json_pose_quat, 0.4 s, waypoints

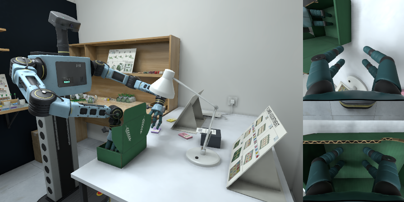R 470 -38 762, 0 0 -100, -2 100 0, 44, tips 19 -31 131, 19 29 131, -19 29 131, -19 -31 131. L 556 207 854, 1 -58 -82, -2 81 -58, 44, tips 19 30 131, 19 -30 131, -19 -30 131, -19 30 131. Base. Camera 1018 -640 1212, -48 85 -21, 87 49 1
{"right": {"position": [0.470, -0.038, 0.762], "rotation": [0.002, -0.012, 1.000, 0.000], "gripper": 0.044, "thumb": [0.019, -0.031, 0.131], "index": [0.019, 0.029, 0.131], "middle": [-0.019, 0.029, 0.131], "ring": [-0.019, -0.031, 0.131]}, "left": {"position": [0.556, 0.207, 0.854], "rotation": [0.001, -0.011, 0.953, -0.304], "gripper": 0.044, "thumb": [0.019, 0.030, 0.131], "index": [0.019, -0.030, 0.131], "middle": [-0.019, -0.030, 0.131], "ring": [-0.019, 0.030, 0.131]}, "base": [0.000, 0.000, 0.000]}

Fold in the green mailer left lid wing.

{"right": {"position": [0.470, -0.040, 0.749], "rotation": [0.000, -0.012, 1.000, 0.001], "gripper": 0.022, "thumb": [0.019, -0.025, 0.130], "index": [0.019, 0.023, 0.130], "middle": [-0.019, 0.023, 0.130], "ring": [-0.019, -0.024, 0.130]}, "left": {"position": [0.544, 0.175, 0.853], "rotation": [0.004, -0.012, 0.954, -0.300]}}
